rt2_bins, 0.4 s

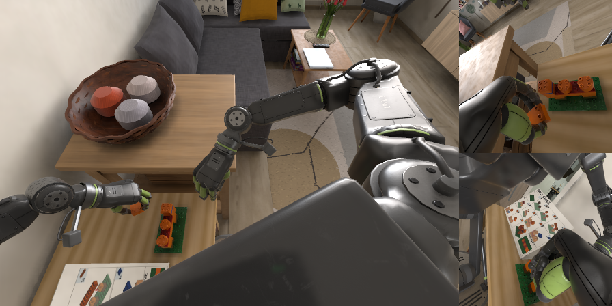R 255 -62 927, -21 26 -94, -48 82 33, 0, tips 21 44 80, 17 48 125, 6 43 74, -10 40 67, -22 39 60. L 351 161 852, -1 7 -100, -3 100 7, 26, tips 15 -24 124, 23 -65 125, 6 -65 125, -10 -42 56, -22 -42 51. Base. Head -26 58. Camera 85 -30 1424, 48 -23 -85, -44 -90 0

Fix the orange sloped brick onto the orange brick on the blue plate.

0 128 128 128 128 128 128 255 128 128 128 128 128 128 128 128 128 128 128 128 128 128 128 117 94 133 122 128 70 224 128 128 128 128 128 128 128 128 128 128 128 128 128 128 128 128 128 128 128 128
